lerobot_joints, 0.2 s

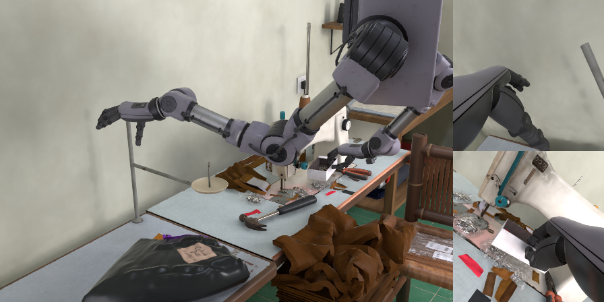R joints -52 37 90 72 30 -23, 159 -542 66, 43 -15 -89, 85 -28 45, 0, tips 19 60 115, 22 69 126, 5 73 126, -14 78 122, -39 98 105. L joints 34 -17 75 153 41 -160, 743 21 371, 54 -5 -84, -83 -17 -53, 96, tips 15 12 123, 26 -105 124, 5 -106 125, -16 -106 122, -40 -102 103. Torso joints 603. Base. Camera 37 1404 901, 25 -90 -37, -97 -26 -3
{"right_j1.pos": -52.4, "right_j2.pos": 36.9, "right_j3.pos": 90.1, "right_j4.pos": 72.1, "right_j5.pos": 29.7, "right_j6.pos": -23.4, "right_grip.pos": 0, "right_thumb_x.pos": 19.1, "right_thumb_y.pos": 60.4, "right_thumb_z.pos": 114.7, "right_index_x.pos": 22.4, "right_index_y.pos": 68.5, "right_index_z.pos": 126.1, "right_middle_x.pos": 5.0, "right_middle_y.pos": 73.2, "right_middle_z.pos": 125.6, "right_ring_x.pos": -13.6, "right_ring_y.pos": 78.1, "right_ring_z.pos": 121.7, "right_little_x.pos": -38.8, "right_little_y.pos": 97.6, "right_little_z.pos": 105.4, "left_j1.pos": 34.4, "left_j2.pos": -17.1, "left_j3.pos": 74.9, "left_j4.pos": 153.1, "left_j5.pos": 41.2, "left_j6.pos": -160.0, "left_grip.pos": 100, "left_thumb_x.pos": 15.0, "left_thumb_y.pos": 12.0, "left_thumb_z.pos": 123.1, "left_index_x.pos": 25.9, "left_index_y.pos": -105.4, "left_index_z.pos": 124.4, "left_middle_x.pos": 5.0, "left_middle_y.pos": -106.2, "left_middle_z.pos": 125.3, "left_ring_x.pos": -16.1, "left_ring_y.pos": -106.3, "left_ring_z.pos": 121.7, "left_little_x.pos": -39.7, "left_little_y.pos": -102.0, "left_little_z.pos": 103.2, "t1.pos": 603.2, "forward.pos": 0.0, "left.pos": 0.0, "turn_left.pos": 0.0}

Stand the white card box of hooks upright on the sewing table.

{"right_j1.pos": -58.8, "right_j2.pos": 36.4, "right_j3.pos": 94.0, "right_j4.pos": 73.7, "right_j5.pos": 33.7, "right_j6.pos": -24.2, "right_grip.pos": 0, "right_thumb_x.pos": 21.5, "right_thumb_y.pos": 72.2, "right_thumb_z.pos": 106.8, "right_index_x.pos": 20.5, "right_index_y.pos": 52.1, "right_index_z.pos": 121.3, "right_middle_x.pos": 5.0, "right_middle_y.pos": 72.9, "right_middle_z.pos": 125.5, "right_ring_x.pos": -13.4, "right_ring_y.pos": 78.7, "right_ring_z.pos": 121.9, "right_little_x.pos": -38.7, "right_little_y.pos": 98.0, "right_little_z.pos": 105.2, "left_j1.pos": 34.4, "left_j2.pos": -17.2, "left_j3.pos": 74.9, "left_j4.pos": 153.0, "left_j5.pos": 41.2, "left_j6.pos": -159.9, "left_grip.pos": 100, "left_thumb_x.pos": 15.0, "left_thumb_y.pos": 12.0, "left_thumb_z.pos": 123.1, "left_index_x.pos": 25.9, "left_index_y.pos": -105.4, "left_index_z.pos": 124.4, "left_middle_x.pos": 5.0, "left_middle_y.pos": -106.2, "left_middle_z.pos": 125.3, "left_ring_x.pos": -16.1, "left_ring_y.pos": -106.3, "left_ring_z.pos": 121.7, "left_little_x.pos": -39.7, "left_little_y.pos": -102.0, "left_little_z.pos": 103.2, "t1.pos": 603.2, "forward.pos": 0.1, "left.pos": 0.2, "turn_left.pos": 0.0}
